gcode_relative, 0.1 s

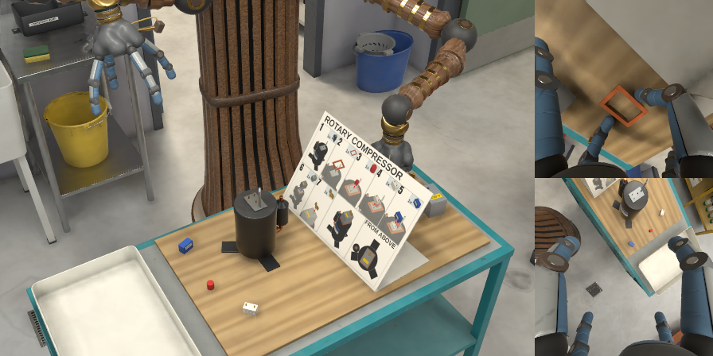R 532 -514 443, 25 13 -96, 37 -93 -3, 195, tips 0 -110 179, 109 0 179, 0 109 179, -109 0 179. L 678 153 34, 0 0 -100, 18 -98 0, 61, tips 0 40 179, 145 0 158, 0 -40 179, -145 0 158. Base. Camera 1965 -686 1359, -71 26 -65, 35 94 -1

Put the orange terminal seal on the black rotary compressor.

T2 G91 G1 X0.0 Y0.0 Z0.0 A0.0 B0.0 C0.0 S36.0
T2 M100 (thumb) 0.0 1.8 -0.4
T2 M100 (middle) 0.0 -1.3 -0.4
